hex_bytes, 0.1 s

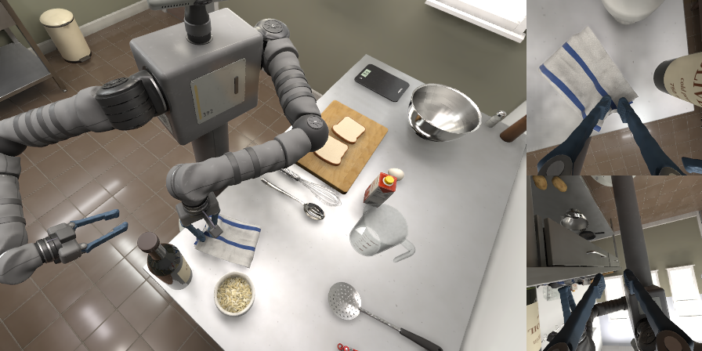R -377 801 311, 69 38 62, -67 0 74, 38. L -106 778 271, 6 99 -13, -89 0 -45, 14. Camera 815, 7 85 52, 100 -8 0

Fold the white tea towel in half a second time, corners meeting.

800800800800800800B177EF7EE849800800800E3D
